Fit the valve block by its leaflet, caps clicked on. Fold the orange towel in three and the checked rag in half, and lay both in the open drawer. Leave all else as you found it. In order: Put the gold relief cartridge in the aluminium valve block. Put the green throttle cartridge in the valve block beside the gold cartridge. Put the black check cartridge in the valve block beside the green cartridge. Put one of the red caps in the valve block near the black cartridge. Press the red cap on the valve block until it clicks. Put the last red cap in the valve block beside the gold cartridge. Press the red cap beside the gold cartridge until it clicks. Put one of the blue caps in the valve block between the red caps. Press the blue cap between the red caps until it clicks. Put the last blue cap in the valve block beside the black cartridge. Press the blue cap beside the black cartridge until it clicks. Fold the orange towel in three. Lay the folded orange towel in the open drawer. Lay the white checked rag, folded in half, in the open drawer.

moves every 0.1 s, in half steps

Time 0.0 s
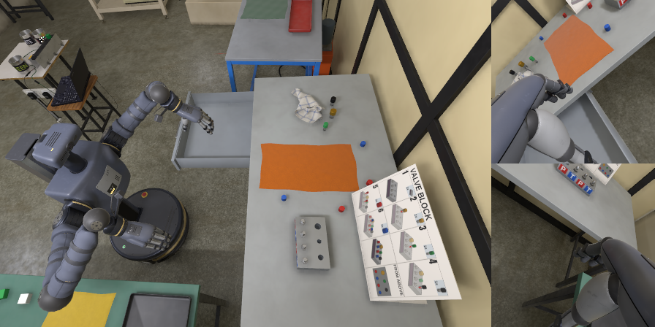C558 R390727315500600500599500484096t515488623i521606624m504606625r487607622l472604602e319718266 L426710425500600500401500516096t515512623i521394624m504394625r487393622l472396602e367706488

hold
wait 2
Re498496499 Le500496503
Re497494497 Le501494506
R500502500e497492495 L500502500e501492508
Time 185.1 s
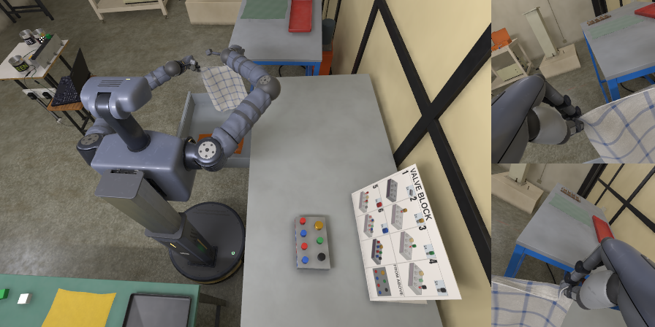C558 R464711541494593536525467591000t512540624i523543623m508550626r490543556l478542551e504667434 L411720545530590533501534406000t516458624i523451625m508452625r490457556l478458551e326699466

R509506530514464496500e508512496 L482446534516502528500
R508504525511474496500 L486458527511502522500
R505502512506488499500 L494480513
L499496502
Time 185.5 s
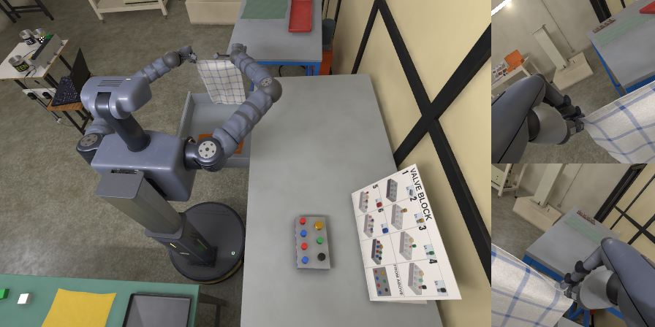C558 R465712547489591541506460591000t512540624i523543623m508550626r490543556l478542551e505669433 L408712551517591539494540409000t516458624i523450625m508452625r490457556l478458551e329692468

R501498498500500500500 L498500499502500501500
hold
hold
hold
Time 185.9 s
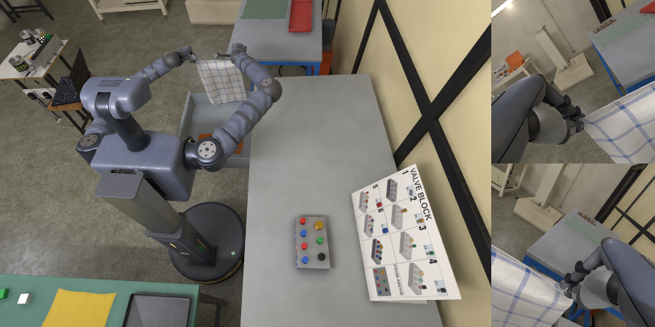C558 R465712547489591541506460591000t512540624i523543623m508550626r490543556l478542551e505669433 L408712551516590540494541409000t516458624i523450626m508452625r490457556l478458551e329692468

R500500500
hold
hold
hold
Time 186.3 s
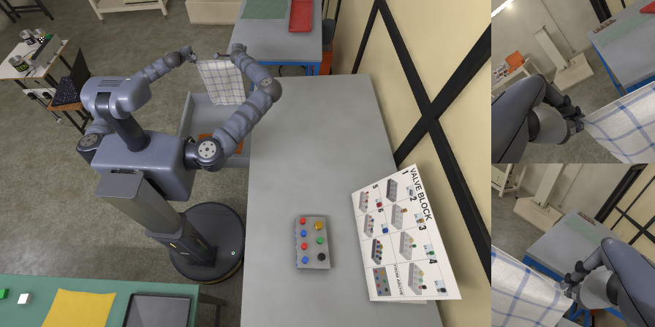C558 R465712547489591541506460591000t512540624i523543623m508550626r490543556l478542551e505669433 L408712551516590540494541409000t516458624i523450626m508452625r490457556l478458551e329692468

R499524486496500499500 L499522486496500499500
R497544469492500501500 L497542469490500500500
R496542448489500501500 L495540449489500501500
R495526434492500501500e532500467 L494526435492500501500e467510493
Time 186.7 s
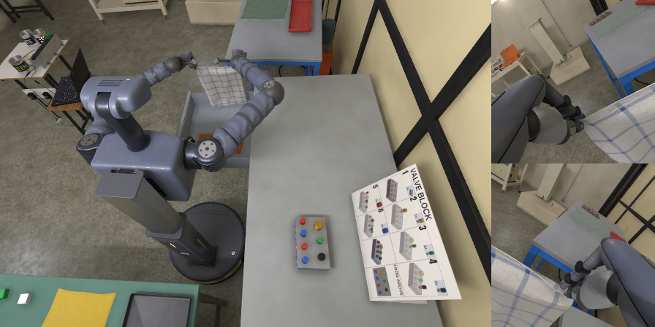C558 R464719540488593536507465593000t512540624i523543623m508550626r490543556l478542551e508671431 L407719544516592535494536407000t516458624i523450626m508452625r490457556l478458551e326696467

R496518427493500499500e533496463 L494520425492502501500
R494518425492498501500e533498460 L494520425492502501500
R494522428492498501500 L494524428492500501500
R496528429490500500500 L496528429490500502500
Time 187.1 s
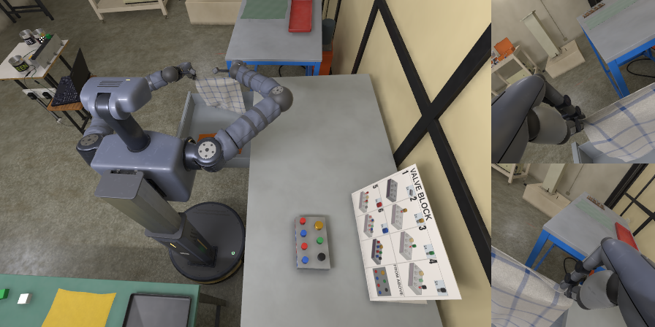C558 R463723526488594532506469595000t512541624i523543623m508550626r490543556l478542551e516671422 L406723530516594530493532405000t516458624i523450626m508452625r490457556l478458551e320699465

R496536429489500501500 L496536429489500501500
R494546428489500501500 L494546428489500501500
R494554428487500500500e519512474 L494554428486500501500e485524490
R495560431486500501500 L493560432486500501500e486524489
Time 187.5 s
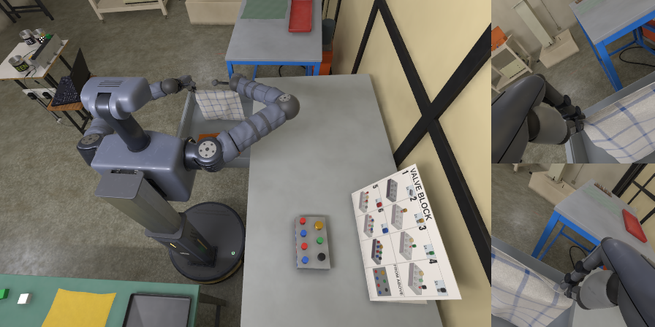C558 R462733508488596524507477597000t512541624i523543623m508550627r490543556l478542551e521674415 L405733512516596522493523403000t516458624i523450626m508452625r490457556l478458551e316704463

R495564434486500501500 L496562435486500501500e489528488
R495566434486498501500 L496566435486500501500
R496564432486498501500 L495564434486500501500
R496562432487500500500 L493564432486500501500
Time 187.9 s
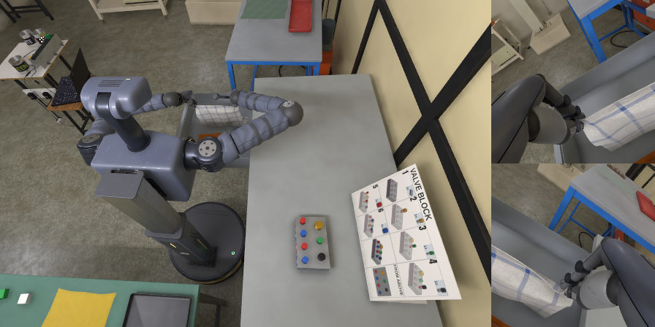C558 R461747494486598514507487599000t512541624i523544623m508550627r490543556l478542551e524679410 L404747498515598512493513401000t516457624i523450626m508452625r490457556l478458551e314711460

R495562434487500500500 L495562434487500500500
R495564434486500501500 L495562434489500501500e494530485
R495564434486500501500 L496564432487502503500
R497560438487500500500e503518490 L497560438486500501500
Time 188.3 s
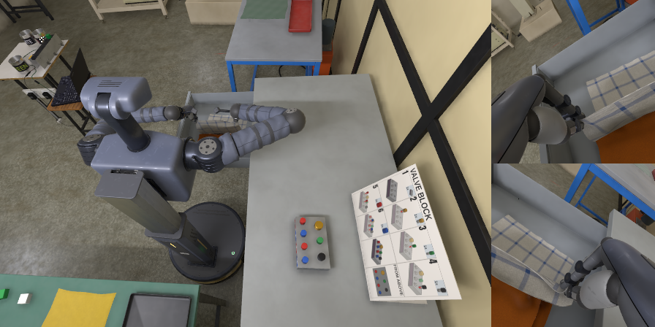C558 R460761479486599504507497600000t512541624i523544623m508550627r490543556l478542551e526684406 L403761483514599503493504400000t516457624i523450626m508452625r490457556l478458551e313719456

R496536461e500508497 L498536462
R499512486 L499512486
hold
hold
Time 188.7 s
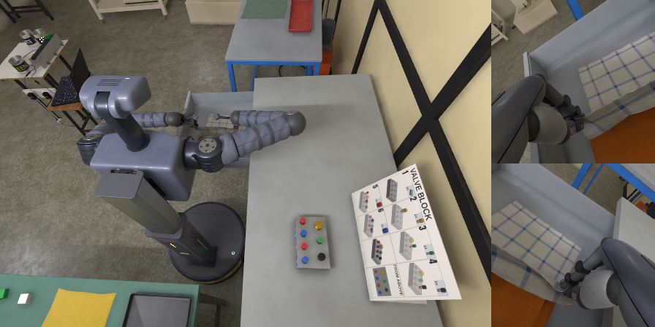C558 R460766473486599501507500600000t512541624i523544623m509550627r490543556l478542551e526685406 L403766478514599500494500400000t516457624i523449626m508452625r490457556l478458551e313721455

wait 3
L500498500
hold
L500498500
hold
hold
